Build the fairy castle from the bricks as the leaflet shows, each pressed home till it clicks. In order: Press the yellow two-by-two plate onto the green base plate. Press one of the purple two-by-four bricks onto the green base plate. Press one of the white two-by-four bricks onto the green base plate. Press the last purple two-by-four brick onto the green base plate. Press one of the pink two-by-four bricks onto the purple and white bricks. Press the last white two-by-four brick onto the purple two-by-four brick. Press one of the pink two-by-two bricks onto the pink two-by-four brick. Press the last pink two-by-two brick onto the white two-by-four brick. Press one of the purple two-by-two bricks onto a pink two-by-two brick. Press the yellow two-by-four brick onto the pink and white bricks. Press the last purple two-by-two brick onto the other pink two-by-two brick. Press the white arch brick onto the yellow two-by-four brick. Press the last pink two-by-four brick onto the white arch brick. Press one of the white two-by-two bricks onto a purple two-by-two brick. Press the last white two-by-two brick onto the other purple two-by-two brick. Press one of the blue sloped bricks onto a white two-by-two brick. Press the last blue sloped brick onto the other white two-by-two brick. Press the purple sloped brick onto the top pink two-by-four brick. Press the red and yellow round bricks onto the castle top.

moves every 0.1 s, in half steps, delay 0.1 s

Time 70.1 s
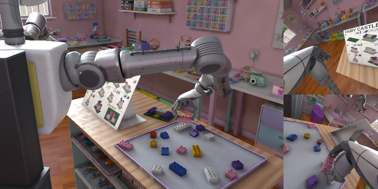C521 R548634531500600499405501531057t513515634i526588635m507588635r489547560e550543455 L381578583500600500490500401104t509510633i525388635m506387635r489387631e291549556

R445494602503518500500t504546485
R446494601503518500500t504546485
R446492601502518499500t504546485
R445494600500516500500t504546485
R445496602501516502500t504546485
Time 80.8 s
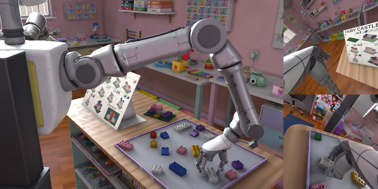C521 R561650445500600500400500498030t515527634i526573635m507573635r489543572e545525445 L381578583500600500490500401104t509510633i525388635m506387635r489387631e291549556

R499496498t501515497i499494499m500494498r500500498
R499492498t503532489i498486495m499487494r500500497
R499484498t505544481i497480493m499481491r500500497
R497474500t505541482m499481491r500500497
R497462500t505541481i497478492m499479490r500500497
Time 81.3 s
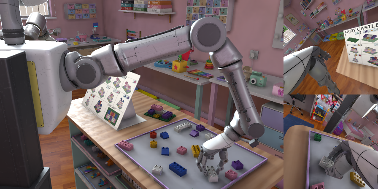C521 R561648445500600500400500498025t515530634i525571635m507571635r489543569e545524445 L381578583500600500490500401104t509510633i525388635m506387635r489387631e291549556

R499460498t505541482r500500497
R498472497t505541482i498477492r500500497
Rt504541481m500479491r500501497
Rt504541481r500501497
Rt504541481r500501497
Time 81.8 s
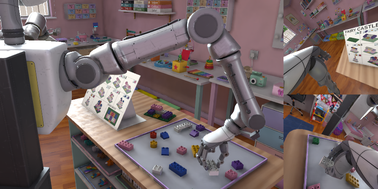C521 R561642445500600500400500498025t515530634i525571635m507571635r489544564e543518446 L381578583500600500490500401104t509510633i525388635m506387635r489387631e291549556

Rt504541481i497478492
Rt504541481r500501498
R497492502500498500500t504541481
R496482508t504541481r500502499
R492474529500494500500t504541481
R485468559500488500500t504541481
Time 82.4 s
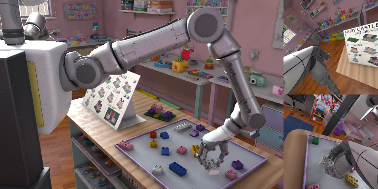C521 R561640446500600500400500497025t515530634i526571635m507571635r489546560e542517446 L381578583500600500490500401104t509510633i525388635m506387635r489387631e291549556

R478472584500484500500t504541481
R477480598500480500500t504541481
R474490605501478502500t504541481
R474494608501478502500t504541481
R475494607501480502500t504541481
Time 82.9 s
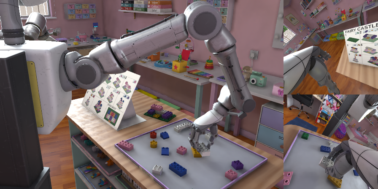C521 R556635468500600500402500482025t515530634i526571635m507571635r489547560e541515448 L381578583500600500490500401104t509510633i525388635m506387635r489387631e291549556

R475494607500480500500t504541481
R474494608500480500500t504541481
R474494608503480500500t504541481
R474494608503478500500t504541481e526592528
R474494608500478500500t504541481
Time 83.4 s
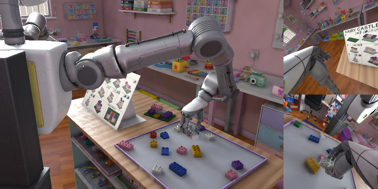C521 R550634497500600500407500463025t515530634i526571635m507571635r489547560e547530450 L381578583500600500490500401104t509510633i525388635m506387635r489387631e291549556

R473492611500478500500t504541482m499479490
R474494608500480500500t504541482
R473494606502480499500t504541481
R473494606502478499500t504541481
R473494606502478499500t504541481
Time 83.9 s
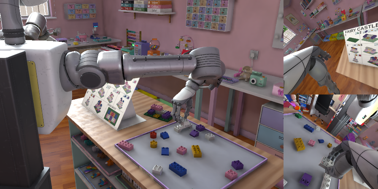C521 R543633525499600500416499446025t515530634i526571635m509571635r489547560e550553465 L381578583500600500490500401104t509510633i525388635m506387635r489387631e291549556

R472494609502478499500t504541481
R471494607502478499500t504541481
R473496606500478500500t504541481
R474504605500480500500t504541481e444520625
R475512602500480497500t504541481e435510622
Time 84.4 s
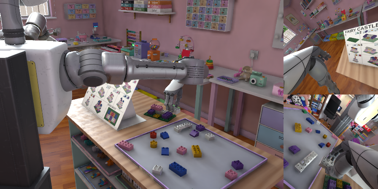C521 R537632554499600500428499430025t515530634i526571635m509571635r489547560e543567494 L381578583500600500490500401104t509510633i525388635m506387635r489387631e291549556

R478516590502480496500t504541481e432510612
R481520575503484498500t504541481m497478490
R486520551502488499500t504541481
R492516529t504541481
R497510512502496499500t504541481
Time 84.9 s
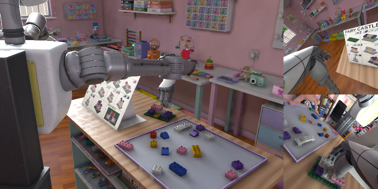C521 R531636577499600499440499420025t515530634i526571635m507571635r489547560e526570520 L381578583500600500490500401104t509510633i525388635m506387635r489387631e291549556

R498502504t504541481m499479490
R499500498t504541481
Rt504541481
Rt504541481
Rt504541481
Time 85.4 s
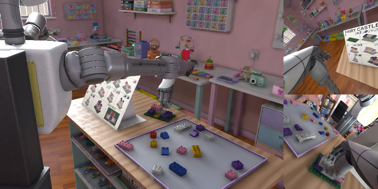C521 R531638579499600500441499419025t515530634i526571635m507571635r489547560e524571523 L381578583500600500490500401104t509510633i525388635m506387635r489387631e291549556

Rt504541481
Rt504541481
Rt504541481
Rt504541482
Rt504541482
Rt504541481
Rt504541481
Rt504541481
R496498495t504541482
R498502494502502499500t504541482
R500508493502504499500t504541481
R500514493t504541481
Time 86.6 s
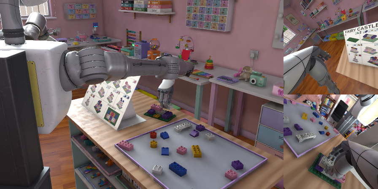C521 R531639578500600500440500420025t515530634i526571635m507571635r489547560e524571522 L381578583500600500490500401104t509510633i525388635m506387635r489387631e291549556

R496516495t504541481
R496516498t504541482
R494514499t504541482
R494510499t504541482
R496506498t504541481
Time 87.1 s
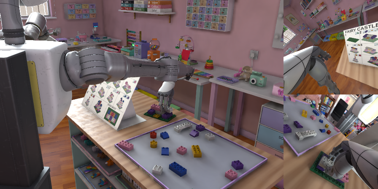C521 R531643578500600500440500420025t515530634i526571635m507571635r489547560e523573523 L381578583500600500490500401104t509510633i525388635m506387635r489387631e291549556

R498502497t504541481
Rt504541482
Rt504541482
Rt504541482
R498500497t504541481
R498508497t504541481
R498518497t504541482
R498526497t504541481
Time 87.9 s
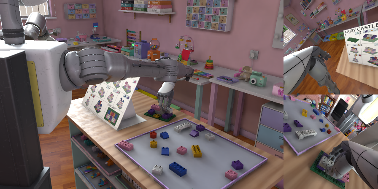C521 R531644578500600500440500420025t515530634i526571635m507571635r489547560e522574523 L381578583500600500490500401104t509510633i525388635m506387635r489387631e291549556

R498532497t505542481
R499532496t505542481
Rt505542481
Rt505542481
Rt505542481
R499524498t504533488i498484495m499485494
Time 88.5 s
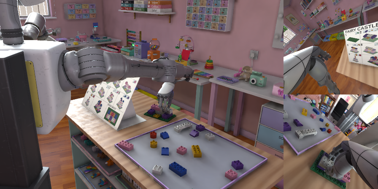C521 R531645578500600501440501420025t515529634i526570635m507570634r489547560e521575524 L380578583500600500490500401104t509510633i525388635m506387635r489387631e291549556

R499512498t501512497i499495498m500495498
R499500496t500499500i499500500m500499500
R499498496i499500500m499500500
Rt500499500i500501500m499500500
Rm500501500
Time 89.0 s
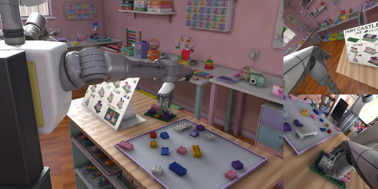C521 R531645578500600500440500420029t515527634i525572635m507572635r489547560e522574523 L381578583500600500490500401104t509510633i525388635m506387635r489387631e291549556

R498496497t500498500i501503500m501502500
R498484497t499494500i500506500m501507500r500499503
R498468497t498490500i500510501m500510501r500497506
R500450490i500511501m499511501r500497507
R502442476500502500500i500507500m499506500r500498507
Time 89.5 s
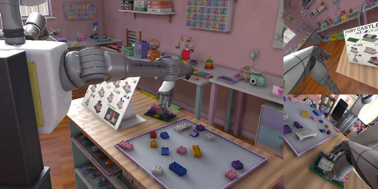C521 R531641578500600500440500420045t513519634i526581635m507581635r489545565e524573522 L381578583500600500490500401104t509510633i525388635m506387635r489387631e291549556

R514450446500504500500t500499500
R527464419498504501500r500500503e559466425
R535480398498506501500
R538492391498508501500r500500501
R538498388500508503500
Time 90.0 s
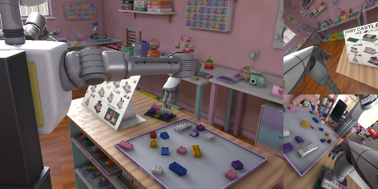C521 R538632560501600500437501423052t513516634i526585635m507585635r489543571e538564505 L381578583500600500490500401104t509510633i525388635m506387635r489387631e291549556

R537500389500506503500
R537500389498506501500
R538500388498508501500
R538500388500508500500
R538500388500506500500
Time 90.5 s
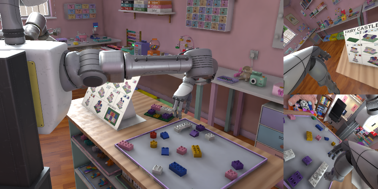C521 R548632532500600500432500427052t513516634i526585635m507585635r489543571e548555479 L381578583500600500490500401104t509510633i525388635m506387635r489387631e291549556

R537500389498506501500
R538502391498506501500
R538502391500508500500
R536500392500508500500
R537498389500506500500
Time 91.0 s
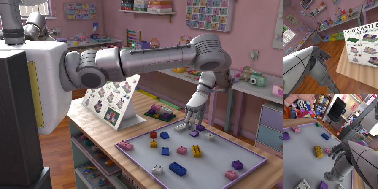C521 R558633504500600500428500431052t513516634i526585635m507585635r489543571e549541458 L381578583500600500490500401104t509510633i525388635m506387635r489387631e291549556

R537500389500506500500
R537500389498506501500
R538500391498506501500
R538500391500506500500
R536502392500506500500
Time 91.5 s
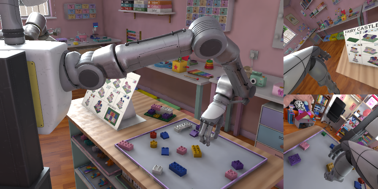C521 R569634475500600500424500435052t513516634i526585635m507585635r489543571e546527449 L381578583500600500490500401104t509510633i525388635m506387635r489387631e291549556

R536510392499506498500
R535518398499506498500
R529522413500506500500
R522522430500504500500
R513518455499502498500
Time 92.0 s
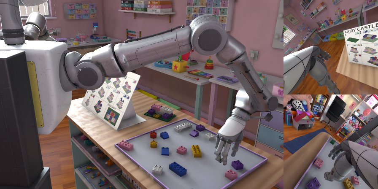C521 R578638450499600500420499440052t513516634i526585635m507585635r489543571e545525446 L381578583500600500490500401104t509510633i525388635m506387635r489387631e291549556

R507510472
R500504487
R499500496
hold
R499498498
hold
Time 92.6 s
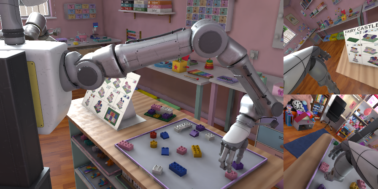C521 R580641445500600500420500440052t513516634i526585635m507585635r489543571e546527446 L381578583500600500490500401104t509510633i525388635m506387635r489387631e291549556

hold
hold
hold
R498498501
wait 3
R496512498t501503500i500497500m500497500
R496526498t501505500i500495500m500496500
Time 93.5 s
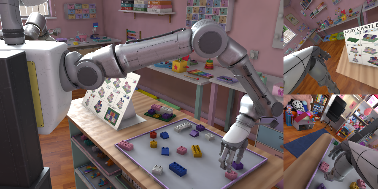C521 R580641445500600500420500440052t513516634i526585635m507585635r489543571e546527446 L381578583500600500490500401104t509510633i525388635m506387635r489387631e291549556

R496536498m500496500
R499536498t501504500i500496500m500496500
R497526500t501503500i500496500m500496500
R499512498t500503500i500496500m500496500
R496504498t500503500i500496500m500496500
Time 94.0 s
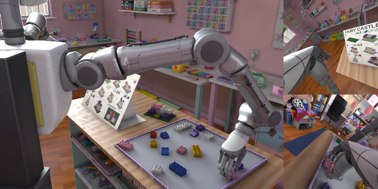C521 R580649445500600500420500440039t514523634i526578635m507578635r489543571e547534446 L381578583500600500490500401104t509510633i525388635m506387635r489387631e291549556

Rt500503500i500496500m500496500
Rt501503500i500496500m500496500
Rt501503500i500496500m500496500
Rt501503500i500496500m500496500
Rt500499500i500496500m500499500
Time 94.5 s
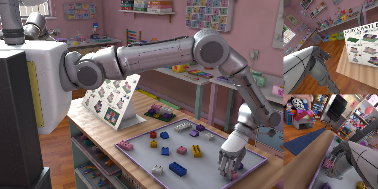C521 R580650445500600500420500440030t515526634i526572635m507572635r489543571e548534446 L381578583500600500490500401104t509510633i525388635m506387635r489387631e291549556

R499496498t500508498i499497499m500497499
R499492498t502525493i498490497m500490496r500501497
R499484498t505540484i497483494m499483492r500500497
R496474498t505541482i497480493m499480491r500500497
R496462498t505541482i498478492m499479491r500500497
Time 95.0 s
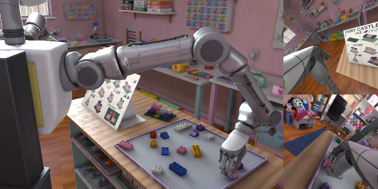C521 R580648445500600500420500440025t515529633i525571635m506571635r489544568e547533446 L381578583500600500490500401104t509510633i525388635m506387635r489387631e291549556

R499458498t504540482i498478492r500500497
R499472498t504540482r500500497
Rt504541482r500501497
Rt504540482r500501497
Rt504540482r500501497
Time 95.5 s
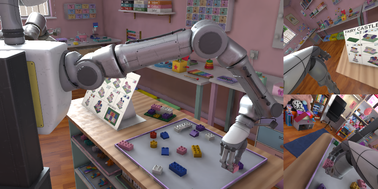C521 R580642445500600500420500440025t515530634i526571635m507571635r489544564e546528446 L381578583500600500490500401104t509510633i525388635m506387635r489387631e291549556

Rt504541482
Rt504541482r500501498
R494492502t504541482
R492480509500504500500t504541482r500501499
R485472529500508500500t504540482
R471468557500516500500t504540482
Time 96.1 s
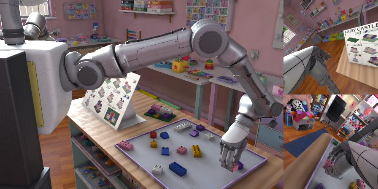C521 R579640446500600500419500441025t515530634i526571635m507571635r489546560e545526446 L381578583500600500490500401104t509510633i525388635m506387635r489387631e291549556

R456472581500522500500t504540482
R449482594500526500500t504541482
R446490601503526500500t504540482
R447494603503528500500t504540482m499479490
R447494603501528502500t504540482
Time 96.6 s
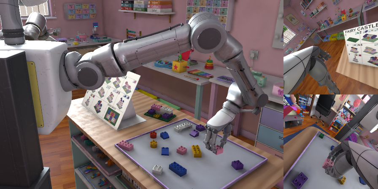C521 R569635467500600499410500457025t515530634i526571635m507571635r489546560e544523447 L381578583500600500490500401104t509510633i525388635m506387635r489387631e291549556

R446494604501528502500t504540482
R444494605501528502500t504540482
R444494605503528500500t504540482
R446494604503528500500t504540482
R446494601501528502500t504540482
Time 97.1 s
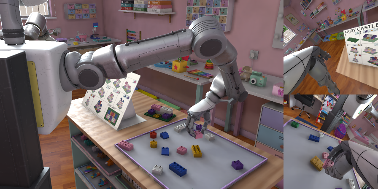C521 R555634494500600499402500481025t515530633i526571635m507571635r489546560e546528449 L381578583500600500490500401104t509510633i525388635m506387635r489387631e291549556

R446494604501528502500t503540482
R446494604503528500500t503540482
R446494604502528499500t503540482
R445494602502528499500t503540482e508540537
R446494604503528500500t503540482
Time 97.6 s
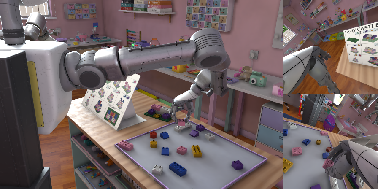C521 R542633522500600499400500506025t515530633i526571635m507571635r489546560e549538455 L381578583500600500490500401104t509510633i525388635m506387635r489387631e291549556

R446492604503528500500t503540482
R446494601503528500500t503540482
R447496603503528500500t503540482
R447498603502528499500t503540482
R446498604502528499500t503540482
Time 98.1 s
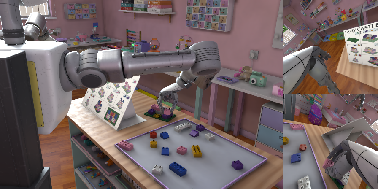C521 R528632549500600499405500531025t515530633i526571635m507571635r489546560e550549467 L381578583500600500490500401104t509510633i525388635m506387635r489387631e291549556

R446500601503526500500t503540482
R447508598503526500500t503540482
R454518588502524499500t503540482
R461522575502520499500t503540482
R471520555502514499500t503540482
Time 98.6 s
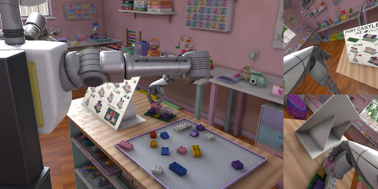C521 R515634575499600499415500552025t515530633i526571635m507571635r489546560e547559484 L381578583500600500490500401104t509510633i525388635m506387635r489387631e291549556

R481516532502510499500t503540482
R491510514t503540482
R495502504t503540482
R497500500502502499500t503540482
Rt502540482
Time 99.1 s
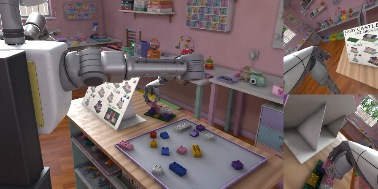C521 R511638584500600499419500559025t515530633i526571635m507571635r489546560e544563491 L381578583500600500490500401104t509510633i525388635m506387635r489387631e291549556

Rt502540482
Rt502540482
Rt502540482
R496500498500498500500t502540482
R496506498t502540482
R498514497500498500500t502540482
R499518498t502540482
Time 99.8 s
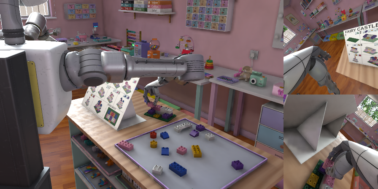C521 R510639584500600500419500559025t515530633i526571635m507571635r489546560e544563491 L381578583500600500490500401104t509510633i525388635m506387635r489387631e291549556

R499518498t502540482
R500516500t502540482
R500512500t502540482
R498508501t502540482
R497506500t502540482
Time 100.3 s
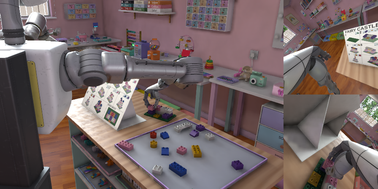C521 R511643584500600500419500558025t515530633i526571635m507571635r489546560e543566492 L381578583500600500490500401104t509510633i525388635m506387635r489387631e291549556

Rt502540482
Rt502540482
Rt502540482
Rt502540482
R498504497t502540482
R498512497t502540482
R498520497t502540482
